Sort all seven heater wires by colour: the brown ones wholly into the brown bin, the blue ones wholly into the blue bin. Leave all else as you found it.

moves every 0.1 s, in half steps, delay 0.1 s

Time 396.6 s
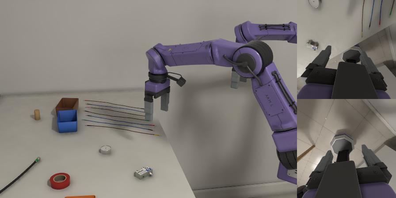C522 R596615589500600500556500583094e675569616 L509627537500600500556500583094e573559484

hold
R500496500 L500496500
R500486500e500486500 L500486500e500486500
R500470500e500470500 L500470500e500470500
R500454500e500454500 L500454500e500454500
R501440499e500444497 L501440499e501446499
R501434499e500440497 L500434500e501444499
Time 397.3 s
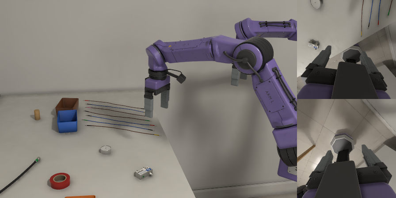C522 R596610589500600500556500583094e675563616 L508622537500600500556500583094e573553484

R500434500e500440497 L500434500e501442499
R500440500e499442499 L500438500e500444500
R500444500e500444500 L500444500e500444500
R500446500e500444500 L500446500e500444500
R500444500e500444500 L500444500e500444500
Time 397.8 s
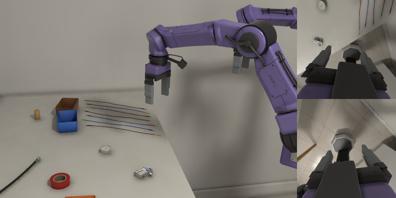C522 R596597589500600500556500583094e675551616 L508609537500600500556500583094e573541484

R500446500e500444500 L500446500e500444500
R500444500e500444500 L500444500e500444500
R500444500e500444500 L500446500e500444500
R500446500e500444500 L500446500e500444500
R500452500e500448503 L500452500e500444500
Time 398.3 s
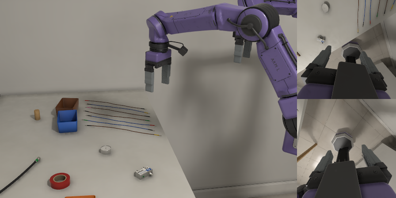C522 R596586589500600500556500583094e675539616 L508598537500600500556500583094e573530484

R500464500e500456506 L500464500e499452501
hold
L500492500
R500498500
hold
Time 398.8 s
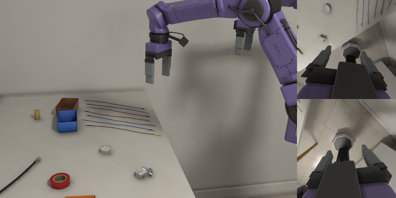C522 R596580589500600500556500583094e675534616 L508593537500600500556500583094e572524484

hold
B501500501
B506500506
B516500515
B527501527
L492506499 B538501537
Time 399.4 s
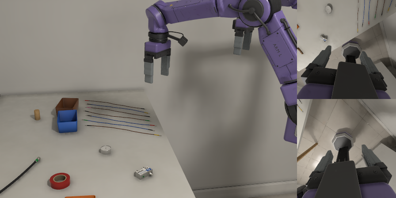C522 R592579589499600500554500584094e666534620 L505591535499600500554500584094e568524484

R489504502 B547502546
B555503553
R496500498 B562503560
L497500497 B567504563
B570504567
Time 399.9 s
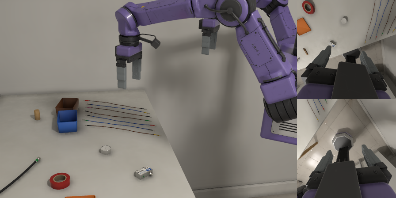C522 R552580590500600500538500593094e617534634 L478592520500600500538500593094e548523481

B571505569
B570504567
B568504565
B563504560
B557503556
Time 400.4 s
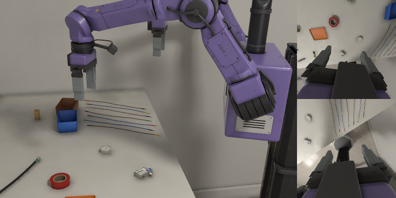C522 R502580578500600500514500599094e555534637 L446593492500600500514500599094e525523472

B550503547
B542502539
B531501530
B520501518
R508498503 L507494505 B509501509
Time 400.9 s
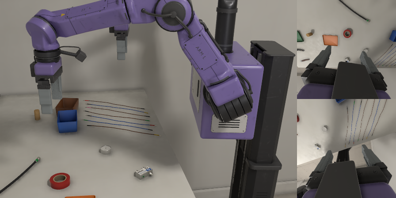C522 R472580565500600500499500600094e522534632 L430593472500600500499500600094e513523465

hold
hold
hold
L497502500
hold
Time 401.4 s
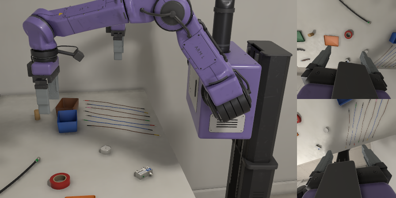C522 R472580565500600500499500600094e521534632 L431592472500600500499500600094e513523465

hold
hold
hold
hold
hold
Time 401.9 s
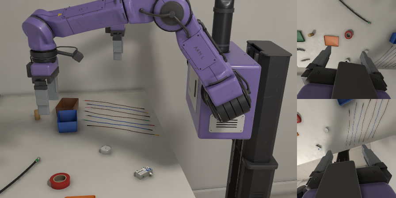C522 R472580565500600500498500600094e521534632 L430592471500600500499500600094e513524465

R496512522500504500493 B500500500
R491526548500510500500
R488542580500514500493
R484556600500514500500e523556565
R482564612500514500493e525568571
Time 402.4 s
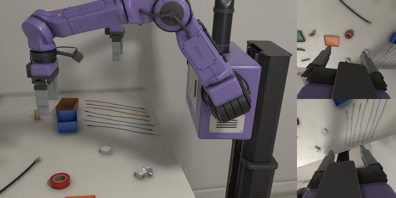C522 R470584573500600500504500600082e524539639 L430592471500600500499500600094e513524465

R480570614500514500500e526576568
R482574612501514499493e529576563
R482578609501516499500e531578556
R484582608503516500493
R482586607503516500500
